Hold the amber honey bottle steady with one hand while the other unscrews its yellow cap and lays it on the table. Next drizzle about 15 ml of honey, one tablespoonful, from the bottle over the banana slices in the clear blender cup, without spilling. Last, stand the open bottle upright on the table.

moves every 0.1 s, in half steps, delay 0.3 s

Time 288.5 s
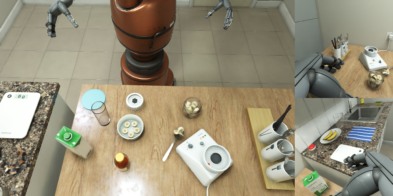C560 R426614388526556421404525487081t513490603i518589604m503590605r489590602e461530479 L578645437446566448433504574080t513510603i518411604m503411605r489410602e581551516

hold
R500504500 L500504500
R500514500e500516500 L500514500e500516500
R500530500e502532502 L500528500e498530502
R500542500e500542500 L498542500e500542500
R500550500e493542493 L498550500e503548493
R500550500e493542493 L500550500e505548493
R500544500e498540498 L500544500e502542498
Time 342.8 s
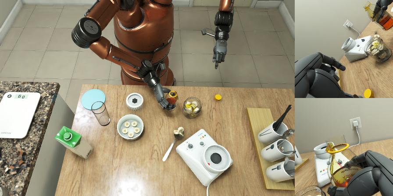C560 R532698363587541474475493403036t514516603i513564604m502565605r489570602e439634404 L585688411495593463512537592040t513497605i513425606m505464562r492466555e595602506

R498542500
R500524502
hold
hold
hold
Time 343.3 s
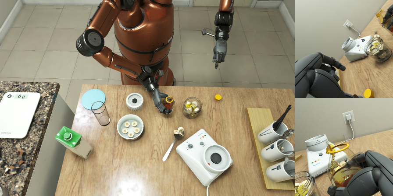C560 R530711363587540472472494404036t514516603i513564604m502565605r489569602e440646404 L585688411495593463512537592040t513497605i513425606m505464562r492466555e595602506

hold
hold
hold
hold
hold
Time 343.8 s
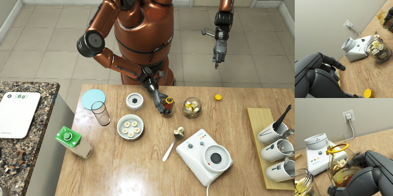C560 R530712363587540472472494404036t514516603i513564604m502565605r489569602e440647404 L585688411496593463512537592040t513497605i513425606m505464562r492466555e595602506

hold
R500500500
R500504500
R500506500
R500498500
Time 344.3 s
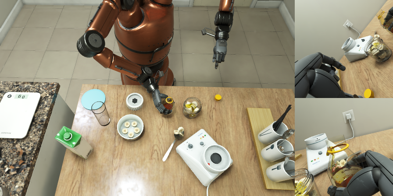C560 R530712363587540472472494404036t514516603i513564604m502565605r489569602e440647404 L585688411495593463512537592040t513497605i513425606m505464562r492466555e595602506

R500498500
hold
hold
hold
hold
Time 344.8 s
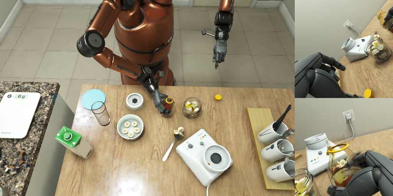C560 R530712363587540472472494404036t515516603i513564604m502565605r489568602e440647404 L585688411495593463512537592040t513497605i513425606m505464562r492466555e595602506

hold
hold
hold
hold
Rt501531490i503482497m501490498r500495499
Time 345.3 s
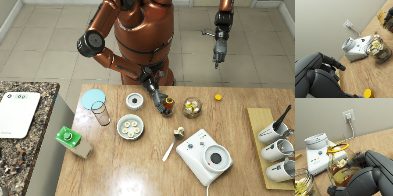C560 R530712363587540472472494404036t515516603i513564604m502565605r489568602e440647404 L585688411495593463512537592040t513497605i513425606m505464562r492466555e595602506

Rt500506499i501497500m500498500r500499500
Rt500498500i499501500m500502500r500502500
Rt500498500i498503500m500504500r500504500
Rt500493500i499507500m500507499r500508500
Rt499489501i501512501m501510500r500510500
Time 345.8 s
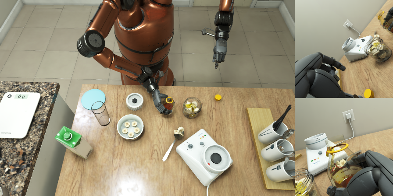C560 R530712363587540472472494404039t515514603i514565604m502565605r489569602e440647404 L585688411495593463512537592040t513497605i513425606m505464562r492466555e595602506

Rt498489501m501506500r500504500
Rt498494500i504502500m501503500r500499500
Rt499500500i504498500m501500500
Rt500503500
Rt500492500i501510500m501511500r500510500
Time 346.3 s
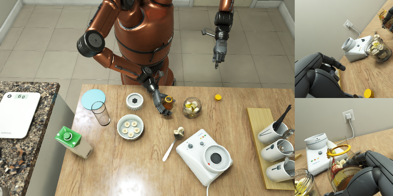C560 R530712363587540472472494404062t514502604i513578605m502576605r489579602e440647404 L585688411495593463512537592040t513497605i513425606m505464562r492466555e595602506

Rt500488499i501513499m500514500r501513500
hold
Rr500505499
hold
Ri500501500
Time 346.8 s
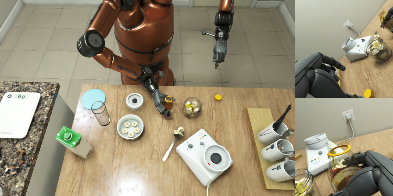C560 R530712363587540472472494404078t513494604i517585605m503585606r489585603e440647404 L585688411495593463512537592040t513497605i513425606m505464562r492466555e595602506

R492496503
R479486508
R464476513
R452466517
R444462518
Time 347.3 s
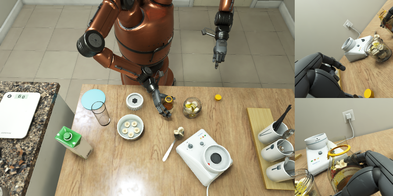C560 R530712364587540472472494404081t513489603i518590604m503590605r489590602e440646404 L585688411495593463512537592040t513497605i513425606m505464562r492466555e595602506

R444458518501500504500
R452454517502500510500
R464446515506502519500
R474440511509502527500
R479440510510502533500
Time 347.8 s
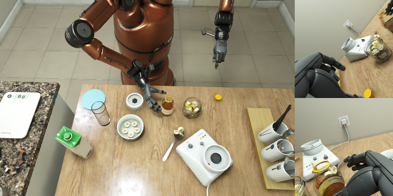C560 R517703368586542472471494404081t513489603i518589604m503590605r489590602e429635409 L585688411495593463512537592040t513497605i513425606m505464562r492466555e595602506

R481442509510502533500
R483446507509500529500
R485454505507500525500
R489466504506500519500
R492476503504502513500
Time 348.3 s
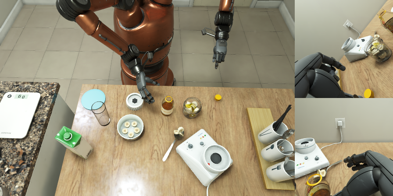C560 R509689370573563474471494405081t513489603i518589604m503590605r489590602e434604416 L585688411495593463512537592040t513497605i513425606m505464562r492466555e595602506

hold
hold
hold
hold
hold
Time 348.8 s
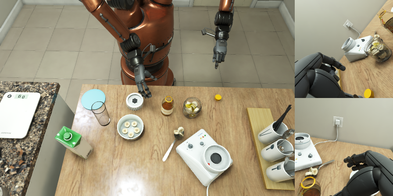C560 R505681371562575476471494405081t513489603i518589604m503590605r489590602e440589424 L585688411495593463512537592040t513497605i513425606m505464562r492466555e595602506

hold
hold
hold
hold
hold
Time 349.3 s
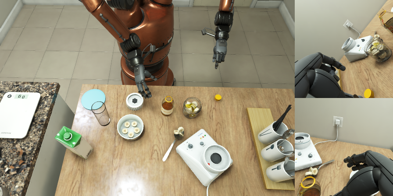C560 R505681371562575476471494405081t513489603i518589604m503590605r489590602e440589424 L585688411495593463512537592040t513497605i513425606m505464562r492466555e595602506

hold
hold
hold
hold
hold
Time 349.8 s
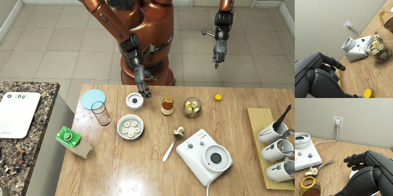C560 R505681371562575476471494405081t513489603i518589604m503590605r489590602e440589424 L585688411495593463512537592040t513497605i513425606m505464562r492466555e595602506

hold
hold
hold
hold
hold
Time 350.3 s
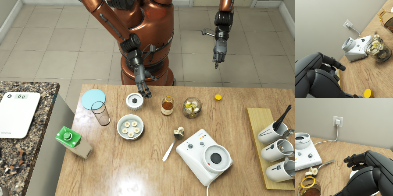C560 R505681371562575476471494405081t513489603i518589604m503590605r489590602e440589424 L585688411495593463512537592040t513497605i513425606m505464562r492466555e595602506

hold
hold
hold
hold
hold
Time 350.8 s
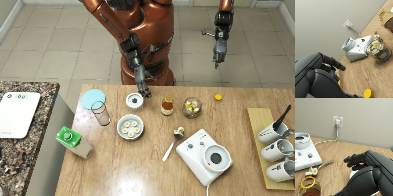C560 R505681371562575476471494405081t513489603i518589604m503590605r489590602e440589424 L585688411495593463512537592040t513497605i513425606m505464562r492466555e595602506

hold
hold
hold
hold
hold
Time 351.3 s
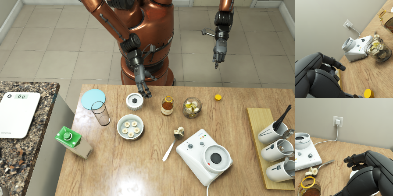C560 R505681371562575476471494405081t513489603i518589604m503590605r489590602e440589424 L585688411495593463512537592040t513497605i513425606m505464562r492466555e595602506

hold
hold
hold
hold
hold
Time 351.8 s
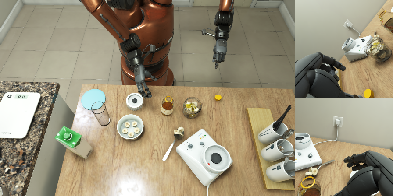C560 R505681371562575476471494405081t513489603i518589604m503590605r489590602e440589424 L585688411495593463512537592040t513497605i513425606m505464562r492466555e595602506

hold
hold
hold
hold
hold
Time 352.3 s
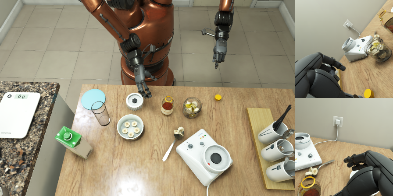C560 R505681371562575476471494405081t513489603i518589604m503590605r489590602e440589424 L585688411495593463512537592040t513497605i513425606m505464562r492466555e595602506

hold
hold
hold
hold
hold
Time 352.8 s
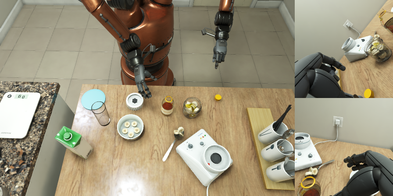C560 R505681371562575476471494405081t513489603i518589604m503590605r489590602e440589424 L585688411495593463512537592040t513497605i513425606m505464562r492466555e595602506

hold
hold
hold
hold
hold
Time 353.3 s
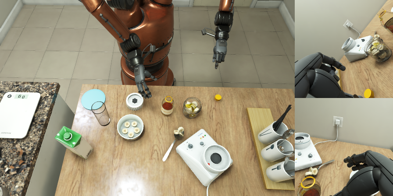C560 R505681371562575476471494405081t513489603i518589604m503590605r489590602e440589424 L585688411495593463512537592040t513497605i513425606m505464562r492466555e595602506

hold
hold
hold
hold
hold
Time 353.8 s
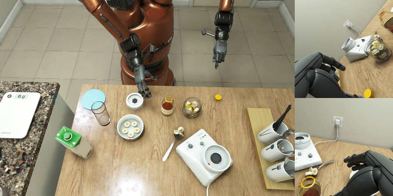C560 R505681371562575476471494405081t513489603i518589604m503590605r489590602e440589424 L585688411495593463512537592040t513497605i513425606m505464562r492466555e595602506

hold
hold
hold
hold
hold
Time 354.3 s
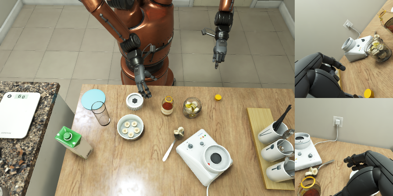C560 R505681371562575476471494405081t513489603i518589604m503590605r489590602e440589424 L585688411495593463512537592040t513497605i513425606m505464562r492466555e595602506

hold
hold
hold
hold
hold
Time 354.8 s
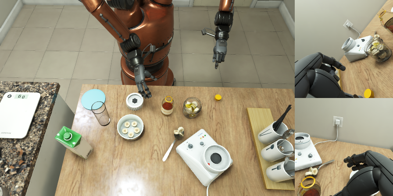C560 R505681371562575476471494405081t513489603i518589604m503590605r489590602e440589424 L585688411495593463512537592040t513497605i513425606m505464562r492466555e595602506

hold
hold
hold
hold
hold
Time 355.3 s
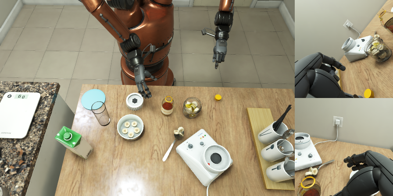C560 R505681371562575476471494405081t513489603i518589604m503590605r489590602e440589424 L585688411495593463512537592040t513497605i513425606m505464562r492466555e595602506

hold
hold
hold
hold
hold
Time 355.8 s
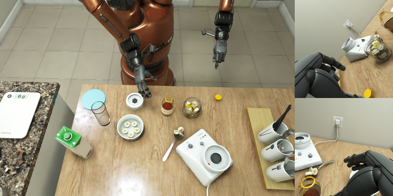C560 R505681371562575476471494405081t513489603i518589604m503590605r489590602e440589424 L585688411495593463512537592040t513497605i513425606m505464562r492466555e595602506

hold
hold
hold
hold
hold
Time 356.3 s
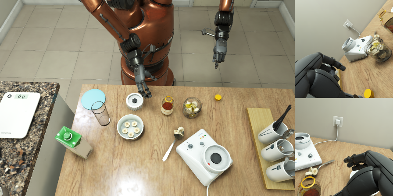C560 R505681371562575476471494405081t513489603i518589604m503590605r489590602e440589424 L585688411495593463512537592040t513497605i513425606m505464562r492466555e595602506

hold
hold
hold
hold
hold
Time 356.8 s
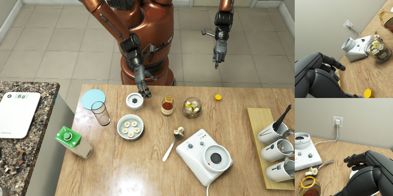C560 R505681371562575476471494405081t513489603i518589604m503590605r489590602e440589424 L585688411495593463512537592040t513497605i513425606m505464562r492466555e595602506

hold
hold
hold
hold
hold
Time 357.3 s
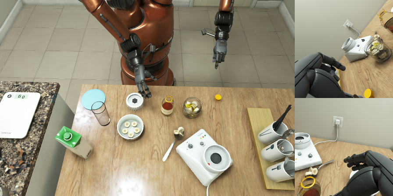C560 R505681371562575476471494405081t513489603i518589604m503590605r489590602e440589424 L585688411495593463512537592040t513497605i513425606m505464562r492466555e595602506

hold
hold
hold
hold
hold
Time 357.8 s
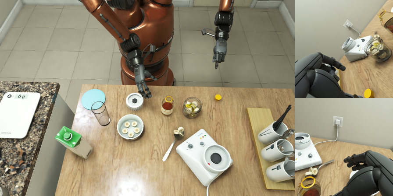C560 R505681371562575476471494405081t513489603i518589604m503590605r489590602e440589424 L585688411495593463512537592040t513497605i513425606m505464562r492466555e595602506

hold
hold
hold
hold
hold
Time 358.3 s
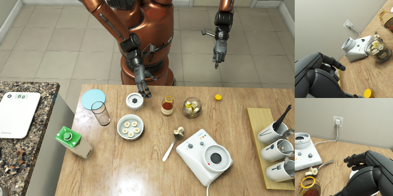C560 R505681371562575476471494405081t513489603i518589604m503590605r489590602e440589424 L585688411495593463512537592040t513497605i513425606m505464562r492466555e595602506

done
